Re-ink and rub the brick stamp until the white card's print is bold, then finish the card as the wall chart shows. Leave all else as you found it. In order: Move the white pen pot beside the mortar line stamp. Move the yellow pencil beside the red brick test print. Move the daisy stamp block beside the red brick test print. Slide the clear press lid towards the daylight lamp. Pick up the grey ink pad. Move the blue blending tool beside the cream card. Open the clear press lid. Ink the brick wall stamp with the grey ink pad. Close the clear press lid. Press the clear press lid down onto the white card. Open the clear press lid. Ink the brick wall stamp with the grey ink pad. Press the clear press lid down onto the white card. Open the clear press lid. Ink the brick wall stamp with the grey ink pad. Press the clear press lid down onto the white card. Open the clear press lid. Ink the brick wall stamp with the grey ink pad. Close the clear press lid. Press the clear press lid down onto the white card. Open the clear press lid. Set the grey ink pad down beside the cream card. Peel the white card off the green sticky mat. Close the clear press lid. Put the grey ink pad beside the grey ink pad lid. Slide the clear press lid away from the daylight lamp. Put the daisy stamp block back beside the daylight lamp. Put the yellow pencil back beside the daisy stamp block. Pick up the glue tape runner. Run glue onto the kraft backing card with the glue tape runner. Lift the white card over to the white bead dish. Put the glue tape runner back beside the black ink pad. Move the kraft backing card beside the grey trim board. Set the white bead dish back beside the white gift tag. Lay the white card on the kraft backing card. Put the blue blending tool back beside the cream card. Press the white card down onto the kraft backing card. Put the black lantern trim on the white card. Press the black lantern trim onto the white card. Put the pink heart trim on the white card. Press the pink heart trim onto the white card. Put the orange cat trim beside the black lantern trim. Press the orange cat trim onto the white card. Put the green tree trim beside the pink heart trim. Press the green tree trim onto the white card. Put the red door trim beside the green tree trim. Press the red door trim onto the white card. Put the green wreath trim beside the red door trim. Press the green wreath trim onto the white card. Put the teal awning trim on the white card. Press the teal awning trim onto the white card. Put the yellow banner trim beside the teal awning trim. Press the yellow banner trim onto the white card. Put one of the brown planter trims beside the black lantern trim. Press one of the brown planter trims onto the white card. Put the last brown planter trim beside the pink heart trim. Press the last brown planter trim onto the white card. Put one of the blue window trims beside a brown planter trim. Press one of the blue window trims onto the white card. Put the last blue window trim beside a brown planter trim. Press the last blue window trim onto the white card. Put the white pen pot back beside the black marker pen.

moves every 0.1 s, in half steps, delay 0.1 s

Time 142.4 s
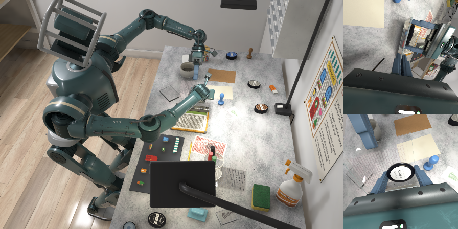C547 R534755523513570570598499482069e476712429 L526745538488570429489428431004e465699609

R455504512
R455504512
R455504512
R455504512
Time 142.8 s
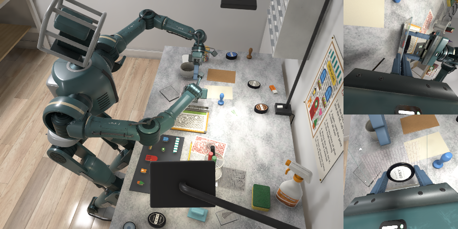C547 R526755525513570570598499482069e476710424 L526745538488570429488428431004e465699609

R456504511
R456504511
R458504512
R458504512
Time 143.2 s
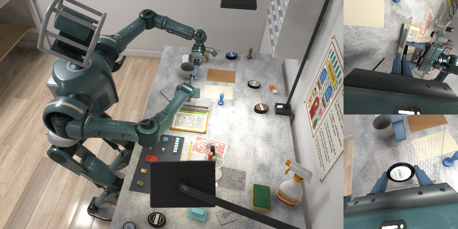C547 R517755526513570570598499482069e475708421 L526745538487570429488428431004e465699608

R455502512
R462498516
R475490521
R491484522
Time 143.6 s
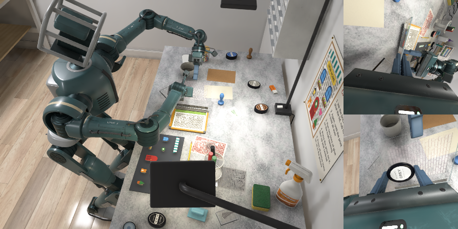C547 R510755528513570570598499482069e475704421 L526745538487570430488428431003e465699608

R507484522
R522488514
R534494504
R539500496
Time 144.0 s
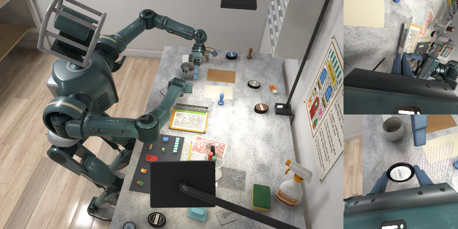C547 R512752531513570570599499483069e476705424 L526745538487570430488429431003e465699608

R542502493
R541502495
R539502496
R541502495
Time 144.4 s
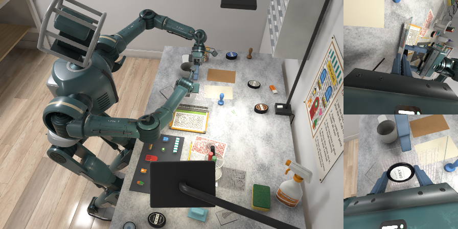C547 R521751530512570570599500483069e476708427 L526745538487570430488429431003e465699608

R540502494
R540502494
R539502496
R541502495
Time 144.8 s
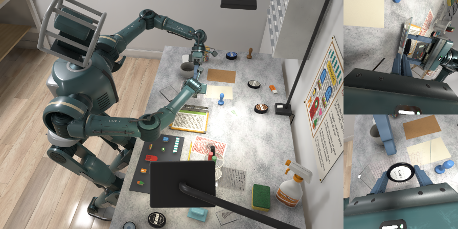C547 R529751528512570570599500483069e476710431 L526745538487570430488428431003e465699608

R541502495
R541504495
R539502496
R537500499
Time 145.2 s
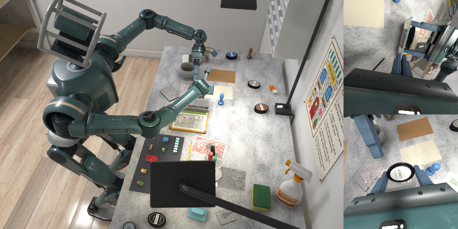C547 R537751527512570570599500483069e476711437 L526745538488570429488428431004e465699608

R533494506
R522488514
R508482523
R492482523
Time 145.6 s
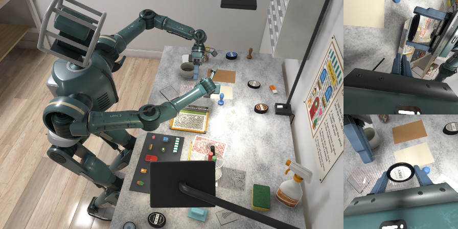C547 R542750528512571570599500483069e475710446 L526745538488570429488428431004e465699608

R475490518
R463500514
R458502512
R458504512
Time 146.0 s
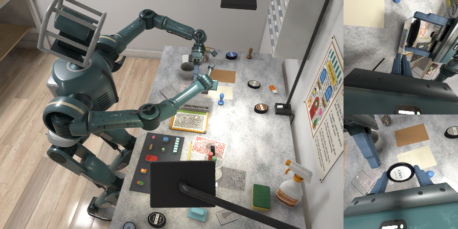C547 R538748531513570570598499482069e476709439 L526745538488570429488428431004e465699609

R458504512 L500498496
R458504512
R455502512
R455502512
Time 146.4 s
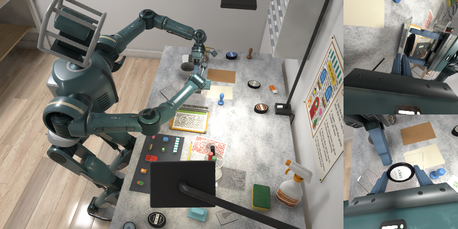C547 R529748532513570570598499482069e476708433 L526745538488570429488428431004e465699609

R456504511
R458504512
R458502512
R456502511
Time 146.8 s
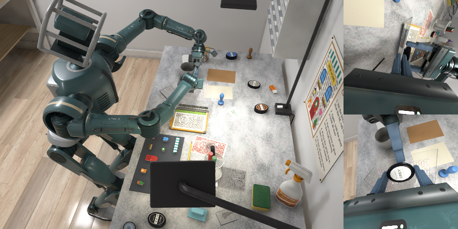C547 R521748534513570570598499482069e476705429 L526745538487570430488428431004e465699608

R456504511
R458504512
R460502511
R468502510
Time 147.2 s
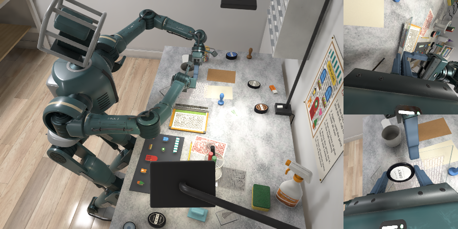C547 R513748535513570570598499483069e476702427 L526745538487570430488428431004e465699608

hold
hold
hold
R493482483501500503500
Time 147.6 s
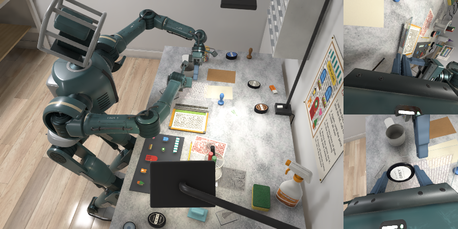C547 R510747536513571570598499483069e476702427 L526745538487570430488428431004e465699608

R488464459
R486450432
R481454415499500502500
R478464405
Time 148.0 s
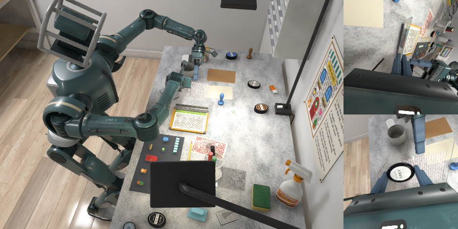C547 R508740526512570570598500482069e473697414 L526745538487570429488428431003e465699608

R476474399 L500498500
R476480397 L499490493508498498500
R474480396 L496482482518498496500
R474482396 L495474470528500494500
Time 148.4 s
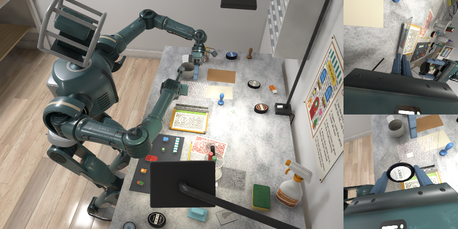C547 R503735505512571570598500482069e465696394 L526744537488573432488431428003e466697608

R474480396e438500413 L494472465532502495500
R474482396 L492474460535502494500
R474480396 L490476459535500494500
R476480397 L490480459535500494500
